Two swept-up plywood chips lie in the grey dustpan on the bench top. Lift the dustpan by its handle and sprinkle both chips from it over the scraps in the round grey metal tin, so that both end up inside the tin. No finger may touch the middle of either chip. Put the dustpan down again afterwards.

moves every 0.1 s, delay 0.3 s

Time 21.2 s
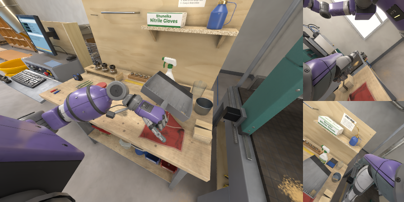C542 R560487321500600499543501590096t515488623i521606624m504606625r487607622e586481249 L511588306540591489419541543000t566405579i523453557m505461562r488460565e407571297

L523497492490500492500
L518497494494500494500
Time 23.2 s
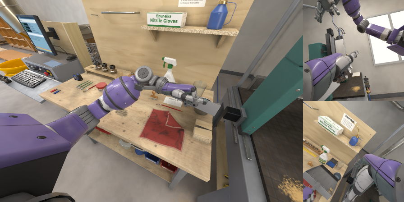C542 R560487321500600499543501590096t515488623i521606624m504606625r487607622e586481249 L535560306543565437421560508000t566405579i523453557m505461561r488461564e436575312

L518467529486499507500
L519469530486499508500
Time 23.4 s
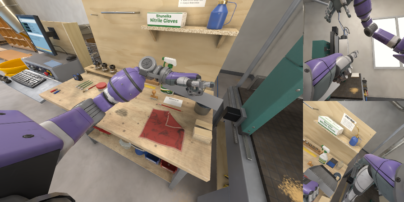C542 R560487321500600499543501590096t515488623i521606624m504606625r487607622e586481249 L538552311539560430417556501000t566405579i523453557m505462561r488461564e442571316

L519472531486499508500
L519475531487499507500
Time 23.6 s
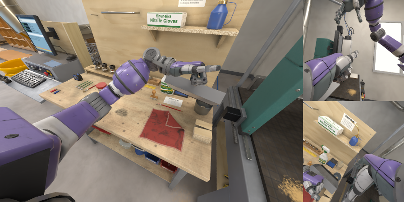C542 R560487321500600499543501590096t515488623i521606624m504606625r487607622e586481249 L541545316536554424414550495000t566405579i523453557m505462561r488461564e448566319

L516481525490499506500
L511487517494499504500
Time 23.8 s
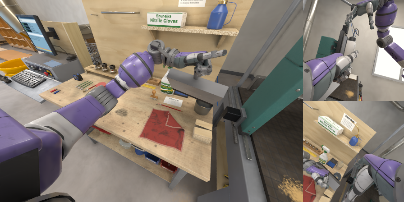C542 R560487321500600499543501590096t515488623i521606624m504606625r487607622e586481249 L545538322533547418411544490000t566405579i523453557m505462561r488461564e455561322

L505494508497499502500r500497495
L501498503
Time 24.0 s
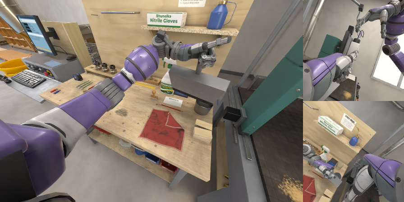C542 R560487321500600499543501590096t515488623i521606624m504606625r487607622e586481249 L549532329531539413409538485000t566405579i523453557m505462561r488461563e462555324

hold
hold
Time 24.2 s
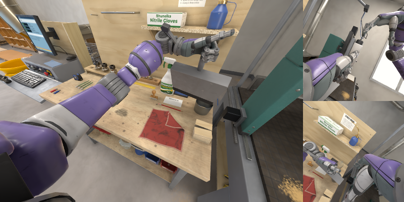C542 R560487321500600499543501590096t515488623i521606624m504606625r487607622e586481249 L551529333530535411407533482000t566405579i523453557m505462561r488461563e466551325

Lm500497495
hold
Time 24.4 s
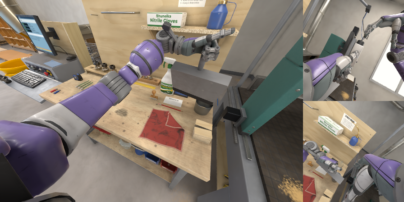C542 R560487321500600499543501590096t515488623i521606624m504606625r487607622e586481249 L552529333530534411407532481000t566405579i523453557m505462561r488461563e467550325

L499500499
L495503497503500499500e490502500
L489506495505499497500
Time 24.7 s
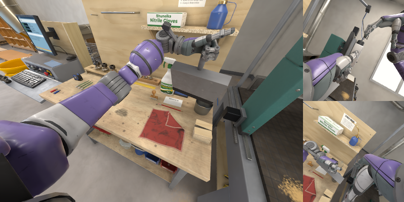C542 R560487321500600499543501590096t515488623i521606624m504606625r487607622e586481249 L552529333530534411407533481000t566405579i523453557m505462561r488461563e467550325

L478512491508498495500
L468517485511497493500
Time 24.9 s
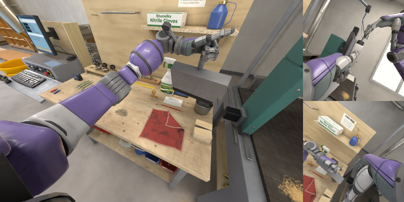C542 R560487321500600499543501590096t515488623i521606624m504606625r487607622e586481249 L552529333530534411407533481000t566405579i523453557m505462561r488461563e467550325

L460522481514497491500
L456524479516497490500
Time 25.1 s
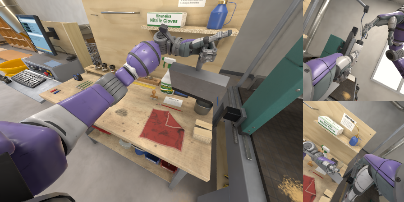C542 R560487321500600499543501590096t515488623i521606624m504606625r487607622e586481249 L549531332532537413408536482000t566405579i523453557m505462561r488461563e463552325

L454526478517497489500
L454526478517496489500e443522473
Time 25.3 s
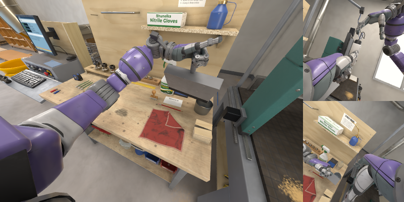C542 R560487321500600499543501590096t515488623i521606624m504606625r487607622e586481249 L542535329536542417411542483000t566405579i523453557m505462561r488461563e455557324

L454526478517497489500e445517469
L454526478517497489500
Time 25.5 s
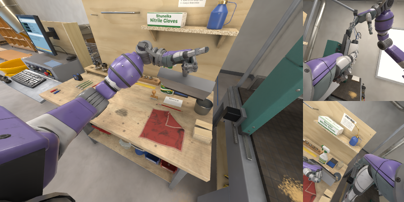C542 R560487321500600499543501590096t515488623i521606624m504606625r487607622e586481249 L532541324542548423415551486000t566405579i523453557m505462561r488461563e444564320

L454527479517497490500
L454528481517497490500
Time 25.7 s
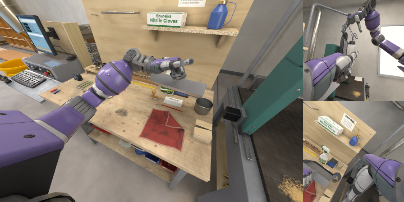C542 R560487321500600499543501590096t515488623i521606624m504606625r487607622e586481249 L523547320548553431420559489000t566405579i523453557m505462561r488461563e432569315

L454528488516497491500
L454529495515498493500
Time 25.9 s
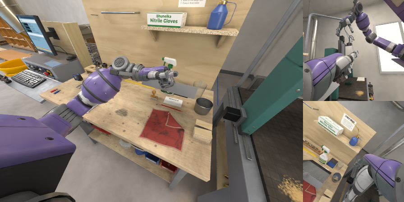C542 R560487321500600499543501590096t515488623i521606624m504606625r487607622e586481249 L514552316555557438425566494000t566405579i523453557m505462561r488461563e421572307

L454530502513498494500
L454531507512498495500
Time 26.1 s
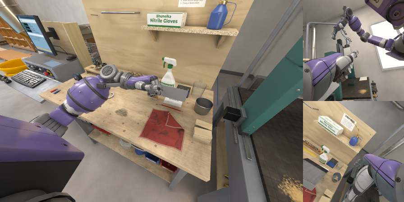C542 R560487321500600499543501590096t515488623i521606624m504606625r487607622e586481249 L505558313560559447430571500000t566405579i523453557m505462561r488461563e411574298

L452532510513497495500r499497494e487506470
L453531511513497496500e491504475
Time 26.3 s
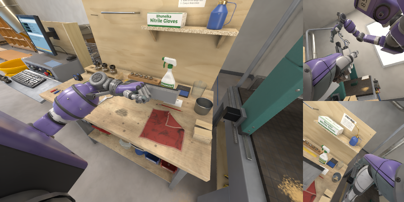C542 R560487321500600499543501590096t515488623i521606624m504606625r487607622e586481249 L495564312564561454433574505000t566405579i523453557m505462561r488461563e404575289

L455529514511498499500e494502484
L458526519510498502500e496498495
